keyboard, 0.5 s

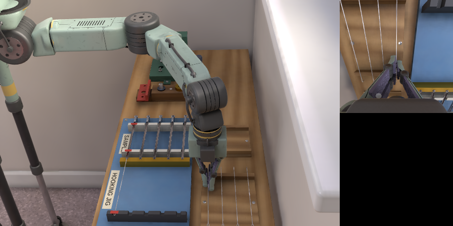R 45 768 776, 0 100 0, -100 0 7, 0. Camera 785, -4 59 81, 100 6 0

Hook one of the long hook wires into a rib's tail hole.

> a10 r24 w2 x1
